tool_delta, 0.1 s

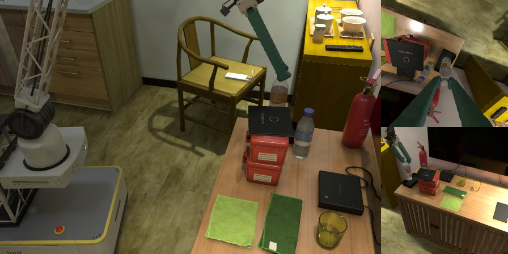R 312 557 1092, 50 87 -3, 7 0 100, 31. Camera 843, -2 59 81, 100 4 0

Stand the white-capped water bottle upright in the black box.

R501500503500500500494
